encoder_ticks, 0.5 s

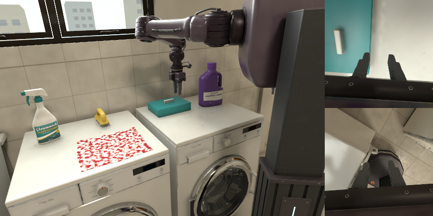R joints 100 37 -115 102 -69 4 -6, 470 -159 991, 1 1 -100, -33 -94 -1, 36. L joints 99 68 -111 95 -77 2 -118, 461 395 999, -1 0 -100, -82 -58 1, 36. Torso joints 836. Base. Camera -678 310 1335, 92 15 -35, 14 -99 -5
3189,2465,738,3211,1260,2091,1977,36,3171,2823,786,3132,1171,2071,705,36,836,0,0,2048

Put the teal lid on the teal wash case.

done
